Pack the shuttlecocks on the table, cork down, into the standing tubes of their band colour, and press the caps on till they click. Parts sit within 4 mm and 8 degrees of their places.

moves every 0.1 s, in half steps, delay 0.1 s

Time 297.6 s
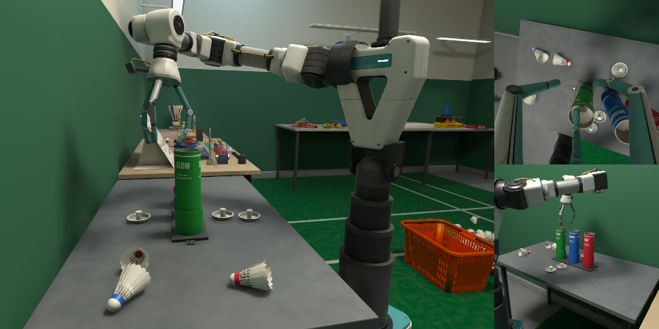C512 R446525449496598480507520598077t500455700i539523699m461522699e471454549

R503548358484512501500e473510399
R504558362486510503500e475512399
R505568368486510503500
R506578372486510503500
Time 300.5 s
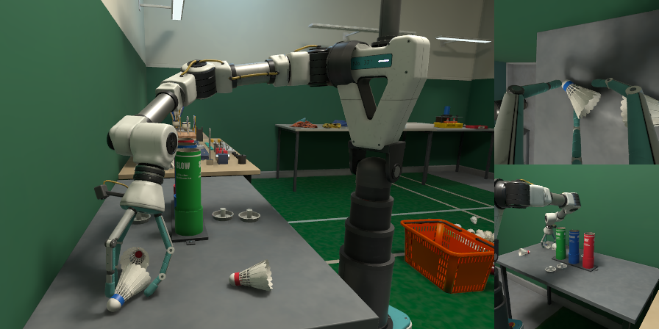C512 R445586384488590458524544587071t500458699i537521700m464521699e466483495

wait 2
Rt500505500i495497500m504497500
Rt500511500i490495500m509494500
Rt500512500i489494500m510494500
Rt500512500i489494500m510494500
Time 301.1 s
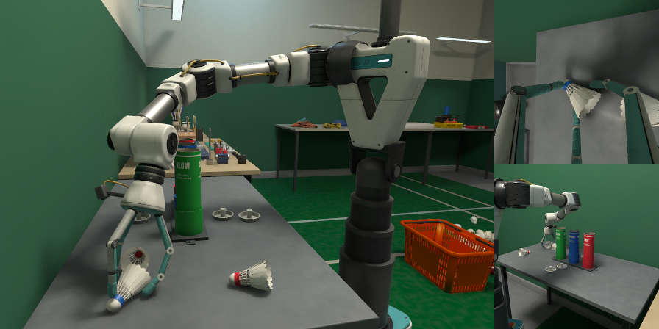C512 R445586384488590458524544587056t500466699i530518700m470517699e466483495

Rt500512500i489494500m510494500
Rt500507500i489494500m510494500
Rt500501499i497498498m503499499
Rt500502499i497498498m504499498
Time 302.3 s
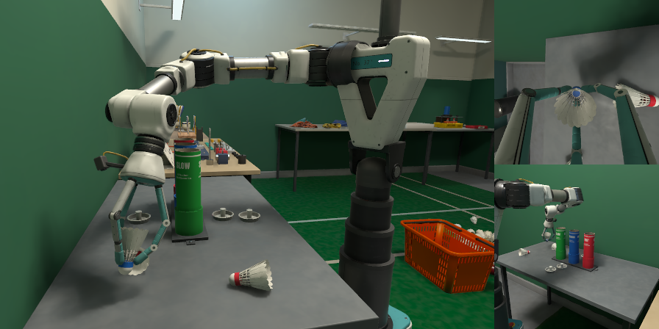C512 R445570388489591461524540588022t500482699i515508698m484509698e464475499

R510372576519500494500m504498499e497424556
R510376586520500496500e500428557
R509380592520500496500
R510386598519500494500
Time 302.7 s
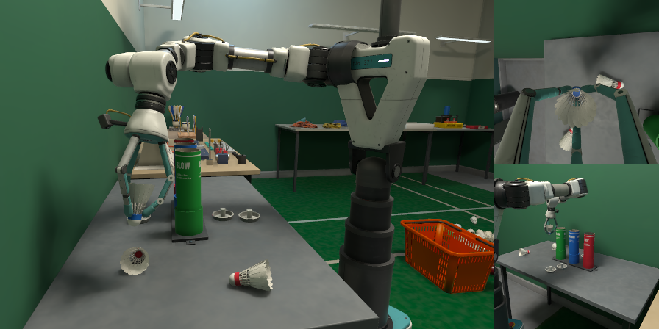C512 R446551400491595470525532591022t500483698i515508698m484509698e464463508

R511392604519500494500
R512396606519500494500
R511402612520500496500
R512406614519500494500
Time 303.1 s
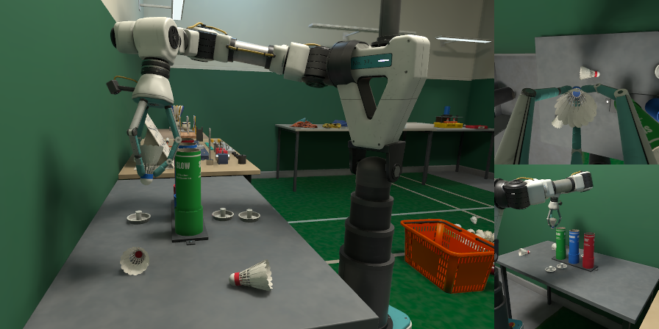C512 R448535417494598479526522594022t500483698i515508698m484509698e465454519

R513414620521500494500
R512422624521500494500e519472580
R512432628519500494500e521478579
R514442634520500496500e524484587
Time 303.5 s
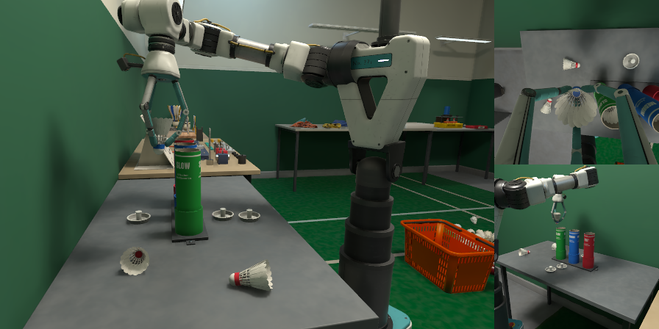C512 R450522436497599489527512596022t500483698i515508698m484509698e467448531

R514454638520500496500
R513466640520500496500
R513478642519500494500
R513492642521500494500
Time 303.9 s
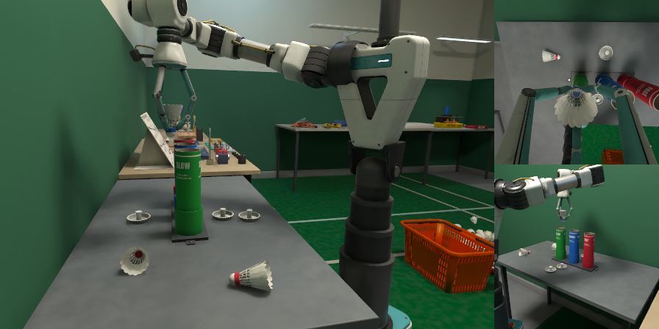C512 R451515458499600498527502596022t500483698i515508698m484509698e471447545

R513508640521500494500
R511522632520500496500
R512538614518500496500
R511552590514500497500e524534554
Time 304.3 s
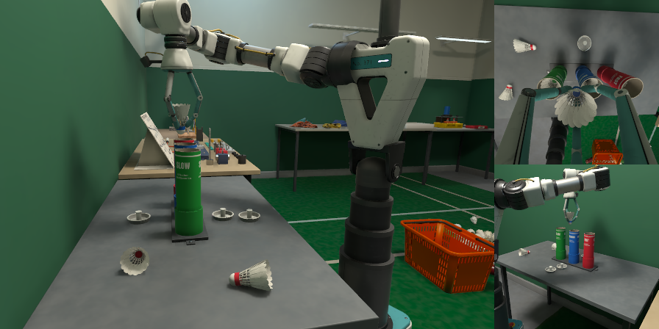C512 R453517480502600508527492596022t500483698i515508698m484509698e476451558

R509556562512500498500e516528538
R505554536e512518526
R504542518
hold
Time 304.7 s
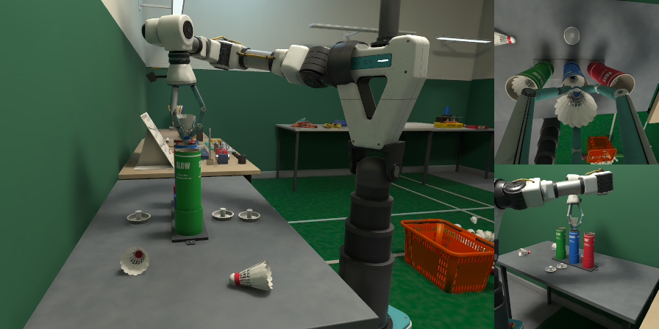C512 R454525491503599513527486595022t500483698i515508698m484509698e479455565

R504510501500500500500
hold
hold
hold
R502500500492500502500i497499500m503498500
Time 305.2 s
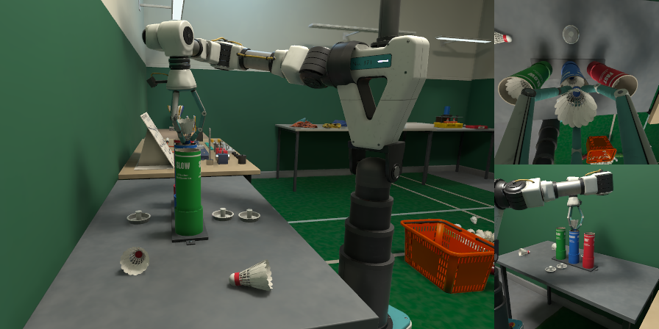C512 R454528491504599514527486595022t500483698i515508698m484509698e479456566

R502500502484500503500t500501500i499500500m501499500
R503502504479500506500t500499500i501500500m499500500
R503502504477500507500t500498500m499501499
R504502501483500506500t500498500i502501500m498501500
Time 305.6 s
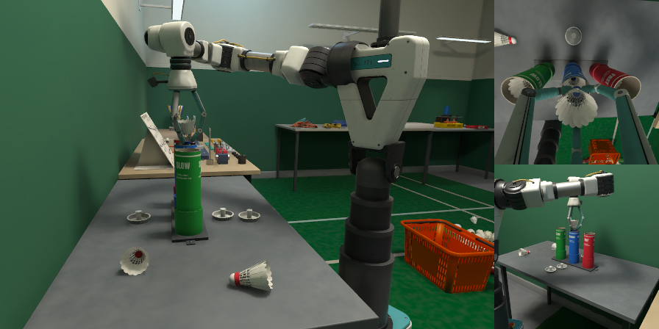C512 R454528491502600508527492596023t500482698i515509698m483510699e481458569

Rt500497500i502502500m498501500
Rt500494500i506504500m495503500
Rt500488501i511506501m490506501
R502494500t500483501i515509501m486508501
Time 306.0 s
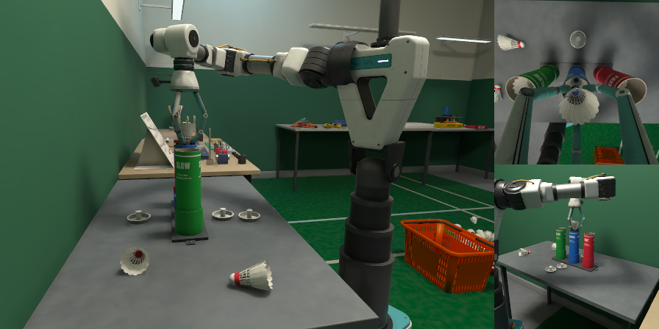C512 R454529491500600500527500596030t500478698i518510698m481511699e484461574

R502492500t500481501i517510501m484509501
R502482500i513507500m488507500
R505472495t500493500i507504500
R519470474501494504500
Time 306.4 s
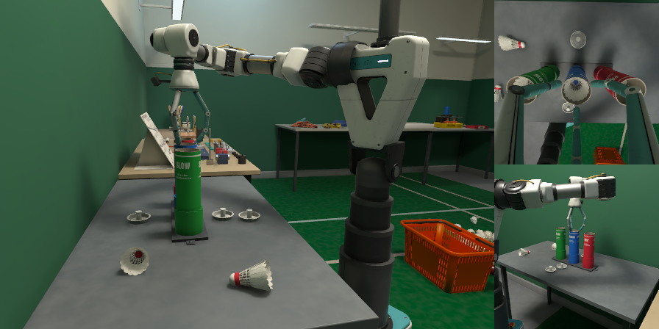C512 R454528491500600500527500596072t500457700i537521699m463521700e484461574

R536472446501490506500
R553478413504484509500
R565482390506482511500e453448414
R572488377507478513500e451438392
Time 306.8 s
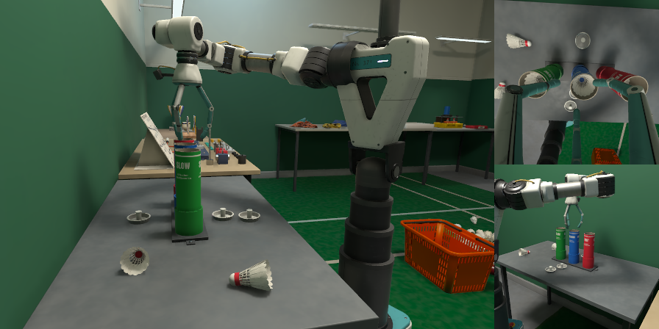C512 R457524485497600501523500597077t500455700i539522699m461523699e481458569

R577492371507478515500
R579500371507478515500
R578506373507478515500
R578518373505478513500e470456349
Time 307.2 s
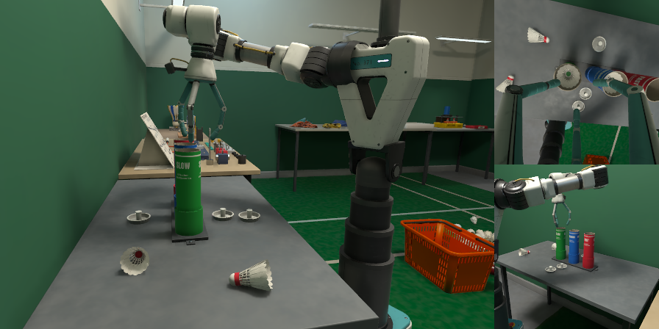C512 R467523466490599505512497599077t500455700i539522699m461523699e473447550

R578528375505476513500
R577540378505476513500
R575550380505476513500
R572560383505478513500
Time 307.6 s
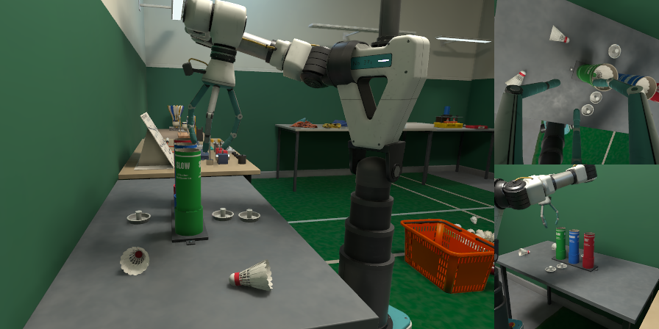C512 R478527446482598507500493600077t500455700i539522699m461523699e469441525

R570568387505478513500e512504334
R567576392505478515500e519512339
R566582394505476515500
R564586397505476515500
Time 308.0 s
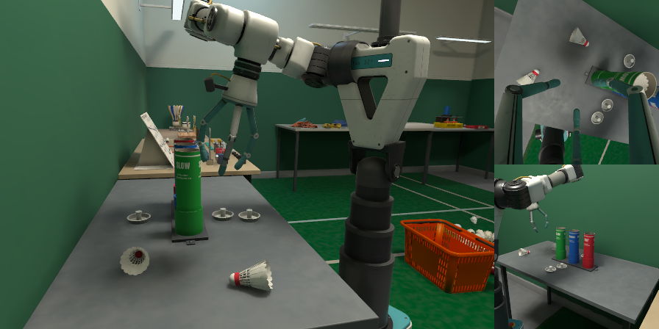C512 R488537428474596508489489599077t500455700i539522699m461523699e469440499

R563592399505476513500
R562594403505476513500
R558598408505478513500
R554598417505478513500
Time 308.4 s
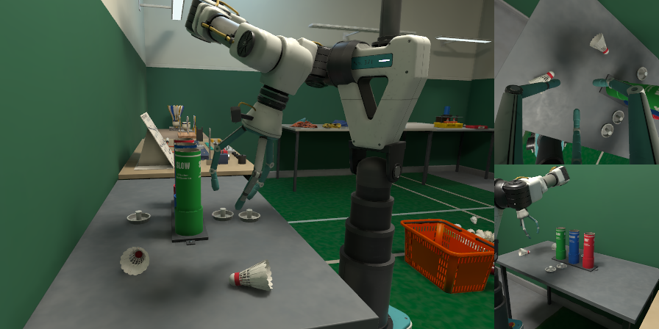C512 R496550412466594507478484596077t500455700i539522699m461523699e475447474

R548596427505480513500
R537590443504484511500
R528578459502488508500
R517554476501492504500
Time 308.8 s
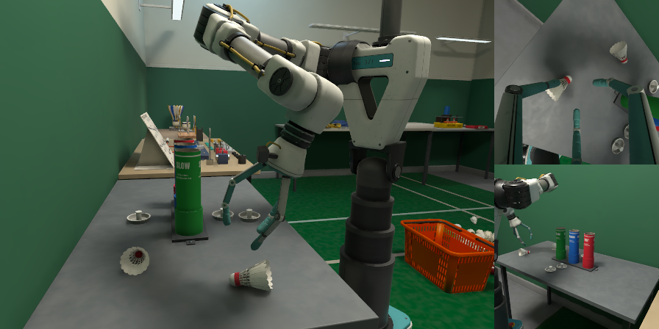C512 R503565400459591507469479593077t500455700i539522699m461523699e484456456

hold
hold
hold
hold
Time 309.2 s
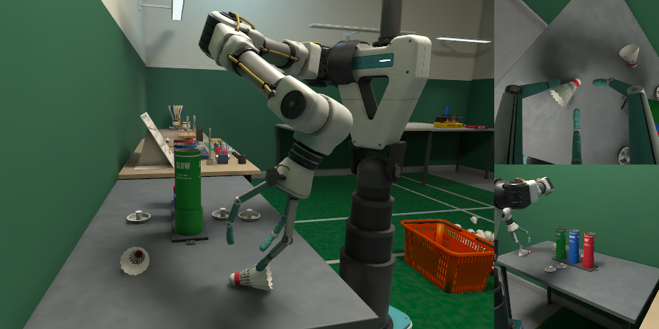C512 R504572397457590506466478592077t500455700i539522699m461523699e487461452

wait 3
R502498502
hold
hold
R500500500
hold
hold
R502498500
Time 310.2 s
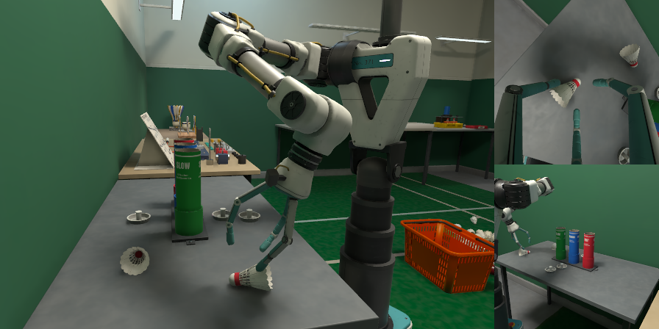C512 R504573397457590505466478591077t500455700i539522699m461523699e486461452

R504502499t500503500i498499500m502499500
R504526499t500504500i496497500m504497500e505514493
R504554497t500506499i492496499m508495499
R502570498500498502500t500501500i499499500m501499500
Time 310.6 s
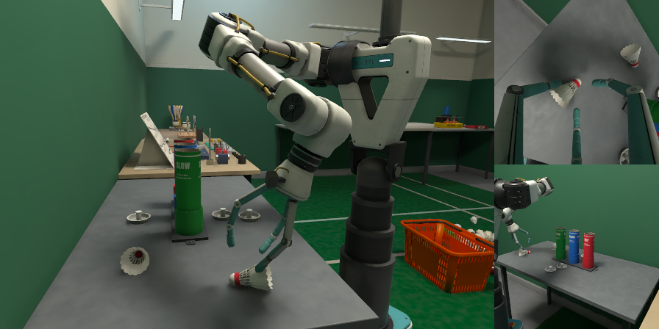C512 R504574397457590506466478592071t500458700i536521699m463521699e487462452

R502568498
R502552500i503502501
R502534500
R502518500
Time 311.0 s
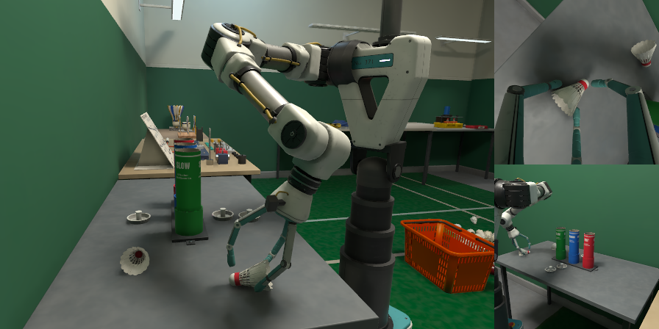C512 R504584397456590505465478591070t500459700i536521700m464521699e488468449

R502508500
hold
hold
hold
Rt500503500i497498500m502499500
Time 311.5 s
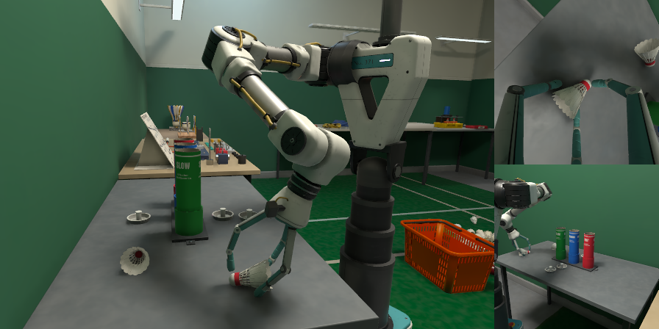C512 R504586397456590505465478591070t500459700i536521700m464521699e489470449

Rt500508500i493496500m507496500
Rt500512500i489494500m510494500
Rt500512500i489494500m510494500
Rt500512500i489494500m510494500
Rt500512500i489493500m510494500
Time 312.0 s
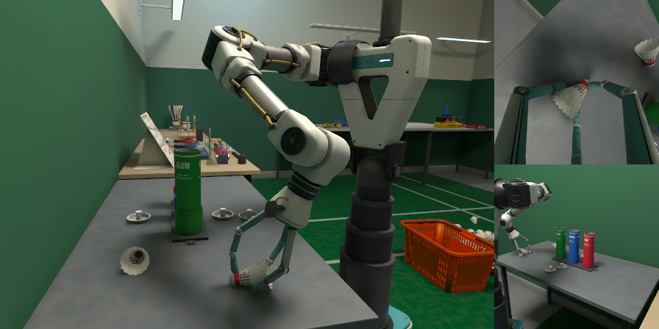C512 R504586397456590505465478591048t500470700i526515700m473515699e489470449

Rt500501499i497498498m502499499
Rt500501498i494496497m504498498
R502498502i494497498
R502482502t500505499i494496499m505497499
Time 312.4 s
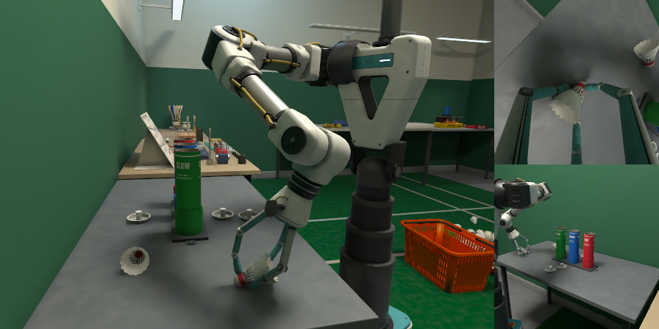C512 R504586397456590505465478591035t500476699i520512698m479512699e489470449

R501462504500502498500t500504500i496498500
R497434513497506496500
R489410525494512493500t500502500i499499500m502499500
R478390543493520487500i498499500
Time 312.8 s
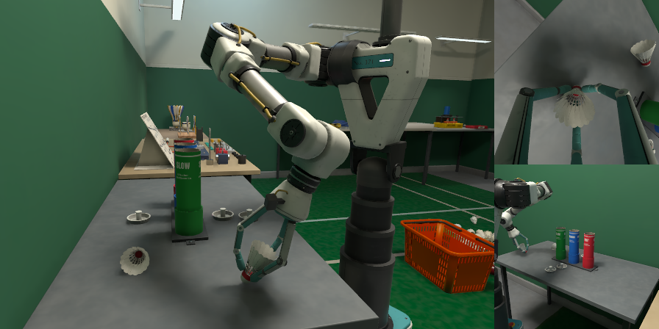C512 R504582398457590505466478592025t500481698i516509698m483510698e487467450

R470378559490526482500t500502500m502499500
R461374576489530478500i498499500e426426634
R457374587487532476500t500502500i498498500m502499500e428428652
R454380593487534476500m503498500
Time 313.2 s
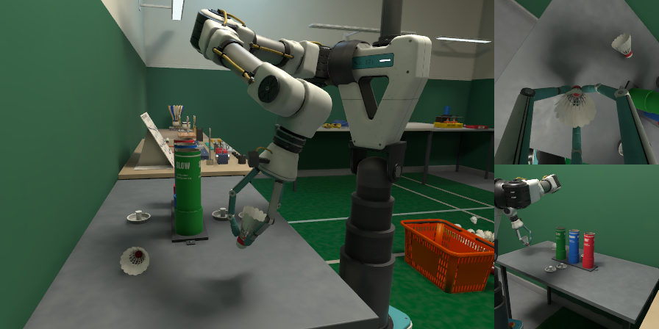C512 R500565405465593505476485596024t500482698i515509698m483510698e478456465

R451384598489534476500t500502500i497498500
R450390602489534476500t500503500i496498499m503498499
R447394607489534476500t500504499i495497498m504498498
R447398609489534476500t500504499i496498499m503498499
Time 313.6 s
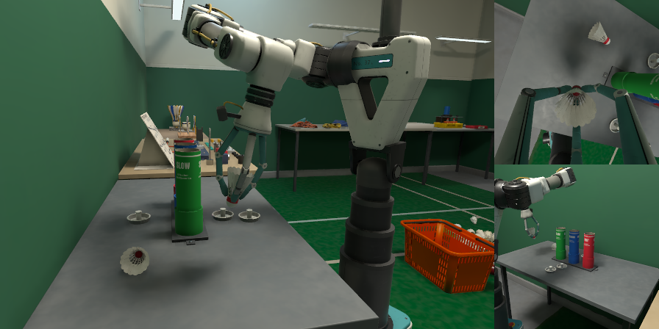C512 R493547420478597503492495600023t500482699i515509699m484509699e469447491

R446400611489534476500t500503499e492492698
R446404613489534476500i497498499e506500695
R444406616489534476500
R443410618489534476500
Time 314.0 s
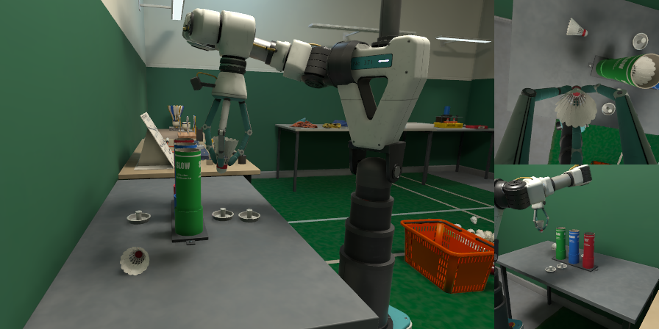C512 R485532437491600499510502600023t500482699i514509699m484509699e467445521

R443414620487534476500
R442418622489532478500
R442424624490530480500
R441430627
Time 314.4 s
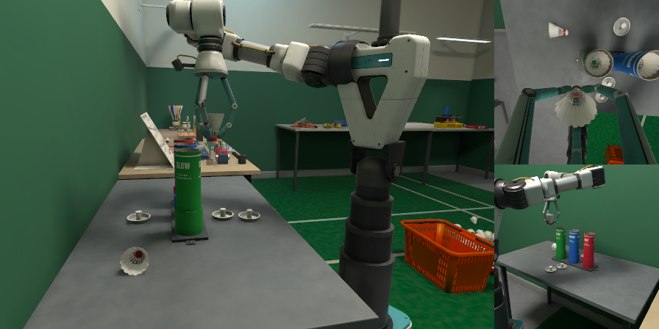C512 R477519455503600492528506596023t500482699i514509699m484509699e472449549

R441436629496512493500
R440446633
R440458635
R439478637
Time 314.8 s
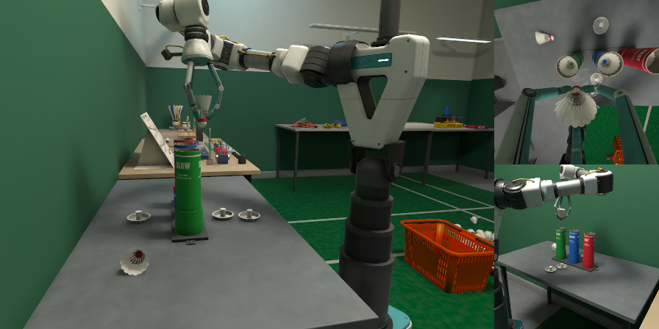C512 R468509475508599488537508593023t500482699i514509699m484509699e481456568

R437496638
R438518635
R440536633
R444554624i497497499m504499499
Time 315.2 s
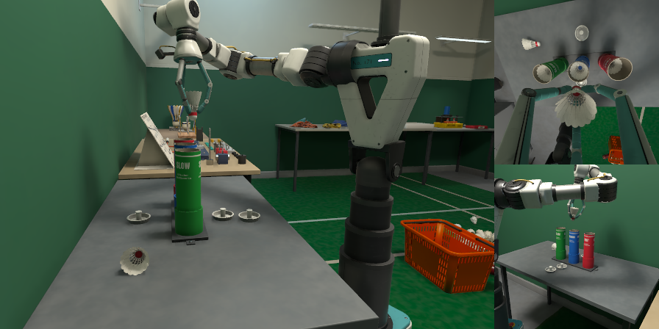C512 R458507496509599488537508592023t500482699i514509699m484509699e489464580

R452568612
R461576588e547542539
R473578565e537536529
R484570540e526528519
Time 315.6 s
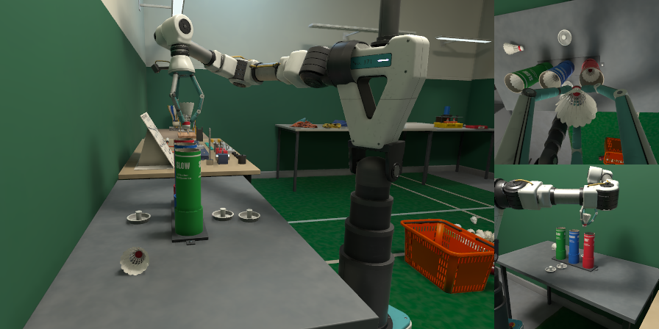C512 R450517514509599488537508592023t500482699i515509699m484510699e498471588

R492556520e519518512
R498536509e512512508
hold
hold
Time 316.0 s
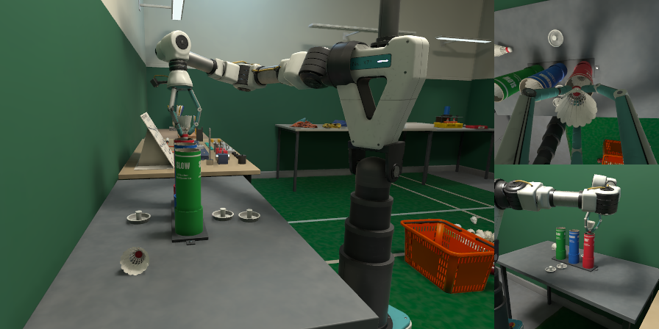C512 R447527520509599489537507593023t500482699i515508699m484510699e501474591

hold
Ri496498498m503498499
hold
R504498499t500502500i497499499m502498500
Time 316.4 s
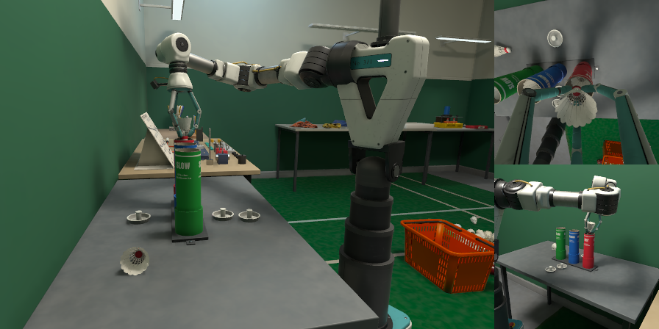C512 R447528520509599489537507593023t500482699i515509699m484510699e501475591

R504500499507500505500t500501500i499499500m501500500
R504502499512500510500t500499500i501500501m500501500
R504502497517500515500m499501500
R505502497517500515500t500498500i502501500m498501500
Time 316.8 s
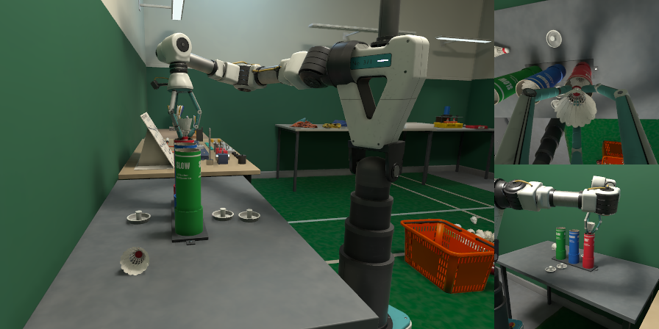C512 R447528520507599491537506593024t500482699i515509699m484510699e501474591

R504500499515500511500t500497500i502501500m497501500
R504500499t500494500i506503500m495503500
Rt500488500i511506500m490505500
Rt500484500i514508500m486508500
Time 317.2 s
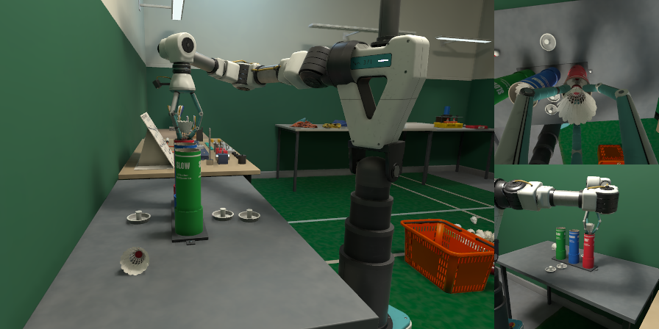C512 R447529520501600499537500593031t500478699i518511699m481512699e500473590

R504494499t500482500i516509500m484509500
R504490499t500486500i513507500m488507500
R504482499i508505500
R503472493
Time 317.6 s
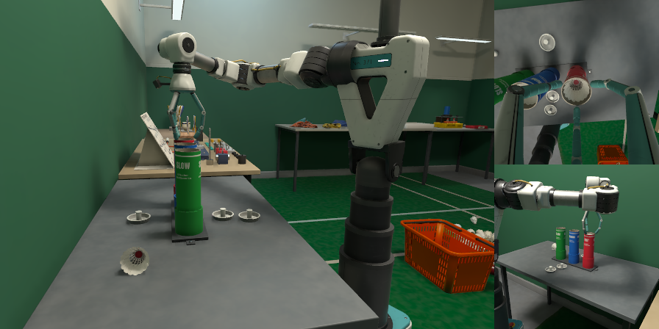C512 R447529520500600500537500593071t500457699i536521699m464521699e500473590

R501468467502504502500
R501468434505508503500
R497472398509510504500
R498474372511512506500
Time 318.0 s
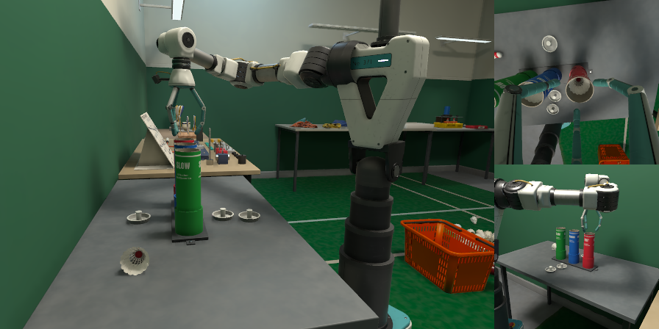C512 R447525517500600501538500592077t500455699i539523699m461523699e497471587

R496476356511514506500
R497480347511516506500e416426381
R496482345509516506500
R496486345511516506500
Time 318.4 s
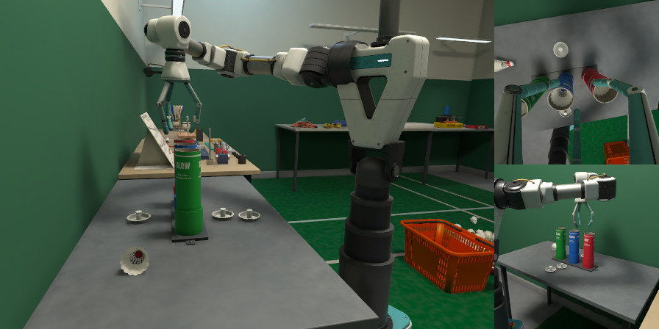C512 R445522497497600507545495589077t500455699i539523699m461523699e483460572

R496492345511514506500
R496504345511514506500
R496518345510514508500
R497530347510516508500e465476340
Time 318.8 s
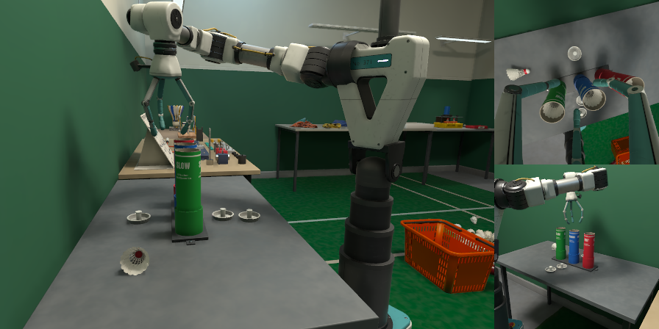C512 R444520474496599514552490585077t500455699i539523699m461523699e472450549

R496546354510516508500
R497560360511516506500
R497578370509514506500
R497592378509514506500
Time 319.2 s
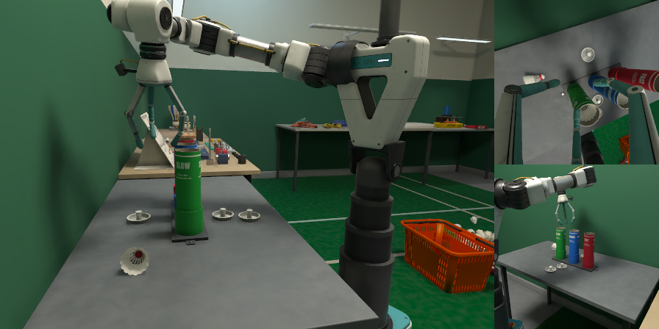C512 R442526451494598521559487579077t500455699i539523699m461523699e466447523

R498604390510514508500
R499612398510514508500
R498618404512514508500
R500620410512514508500
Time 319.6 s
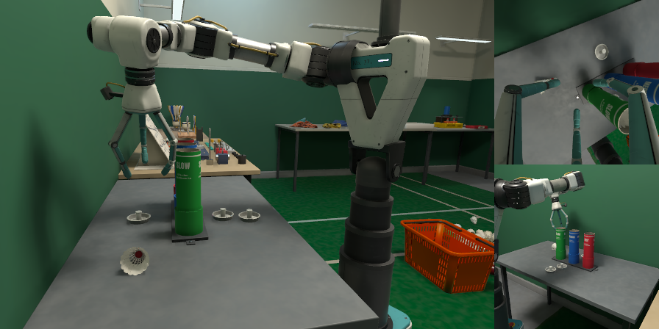C512 R441542434493596527566484574077t500454699i539523699m461523699e466454499

R499620418510514508500
R499616429508514507500
R501604447508512507500
R502590463
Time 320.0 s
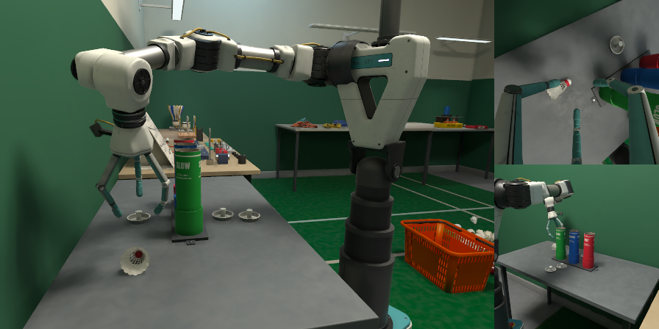C512 R440560421492594534572481567077t500454699i539523699m461523699e470466479

R502560479503504504500
hold
R502510498
hold
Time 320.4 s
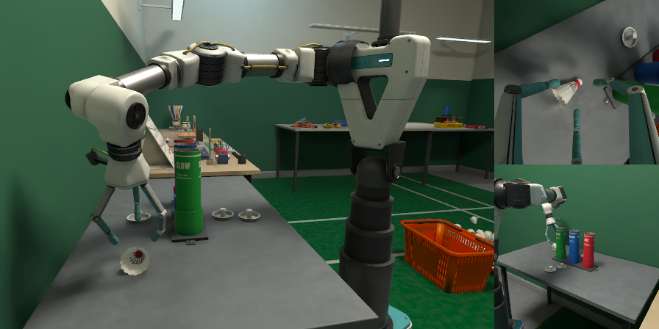C512 R440572416492593537575481564077t500454699i539523699m461523699e474475470

hold
hold
R502526500500504500500t500501500i499499500m501499500
R502554500500508500500t500505500i493496500m506496500
R502572500500508500500t500502500i498499500m502499500
